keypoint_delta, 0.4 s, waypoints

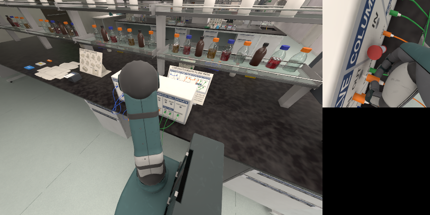R -117 565 647, -44 48 76, 47 84 -26, 1, tips 17 35 106, 18 57 108, 7 45 63. Base. Head -66 46. Camera 1559, 0 72 70, 100 0 0

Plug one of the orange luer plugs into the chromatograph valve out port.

R502500503502504499498496501t501507497i501493496m500500500 B500500500 E501500
